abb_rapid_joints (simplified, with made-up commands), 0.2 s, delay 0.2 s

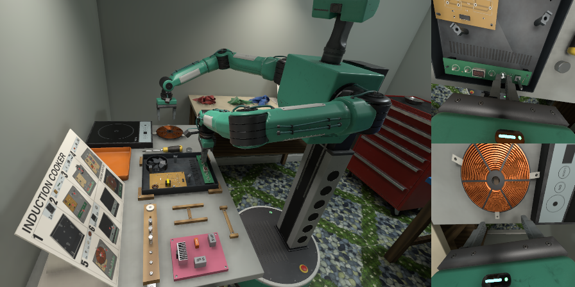R joints 87 58 -112 73 96 -66 -85, 636 -517 69, 0 0 -100, 99 17 0, 80. L joints 85 5 -110 93 83 -70 90, 492 -83 61, 0 0 -100, 0 -100 0, 11. Torso joints 685. Base. Camera 724 764 661, -27 -82 -50, -96 25 12
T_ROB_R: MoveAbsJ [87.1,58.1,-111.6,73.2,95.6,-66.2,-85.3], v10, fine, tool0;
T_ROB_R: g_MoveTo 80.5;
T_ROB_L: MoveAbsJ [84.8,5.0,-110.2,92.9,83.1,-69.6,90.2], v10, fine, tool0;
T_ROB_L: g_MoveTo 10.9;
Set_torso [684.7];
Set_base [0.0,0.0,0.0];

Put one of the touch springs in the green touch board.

T_ROB_R: MoveAbsJ [87.1,58.1,-111.6,73.3,95.6,-66.2,-85.2], v10, fine, tool0;
T_ROB_L: MoveAbsJ [84.7,4.7,-110.3,92.4,83.5,-69.9,89.8], v10, fine, tool0;
T_ROB_L: g_MoveTo 22.0;
